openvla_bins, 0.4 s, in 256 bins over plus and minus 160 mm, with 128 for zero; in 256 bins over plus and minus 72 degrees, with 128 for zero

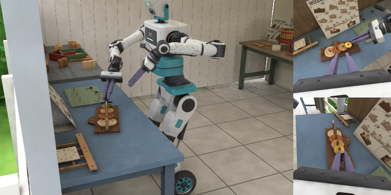R -231 1 1946, -17 87 -47, -98 -8 21, 12. L -83 -77 1811, -65 70 29, 3 -36 93, 30. Base. Camera 784, -1 -93 -36

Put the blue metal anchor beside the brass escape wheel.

120 125 135 128 130 129 0 138 129 124 128 126 127 60 128 128 132
